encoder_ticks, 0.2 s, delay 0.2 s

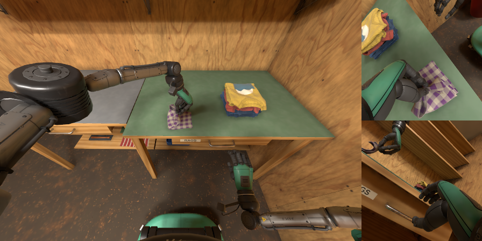R joints 47 57 -118 106 -74 -95 137, 390 -233 755, 88 0 -48, 48 -1 88, 47, tips 15 16 124, 21 78 125, 4 78 125, -13 78 121, -27 80 109. L joints 97 9 -104 54 111 -65 -49, 585 5 873, 2 33 -94, -4 94 33, 0, tips 16 -37 125, 22 -50 125, 4 -49 125, -13 -47 122, -27 -49 110. Torso joints 243. Base. Head 0 40. Camera 139 0 1294, 68 0 -74, 0 -100 0
2588,2696,702,3249,1210,962,3601,47,15,16,124,21,78,125,4,78,125,-13,78,121,-27,80,109,3154,2156,860,2664,3307,1310,1492,0,16,-37,125,22,-50,125,4,-49,125,-13,-47,122,-27,-49,110,243,0,0,2048,2048,2505

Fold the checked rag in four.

2588,2696,702,3249,1210,962,3601,46,15,16,124,21,77,125,4,78,125,-13,78,121,-27,79,109,3176,2106,811,2674,3237,1318,1562,0,19,-71,109,18,-30,117,5,-41,121,-13,-48,122,-27,-49,110,243,0,0,2048,2049,2505
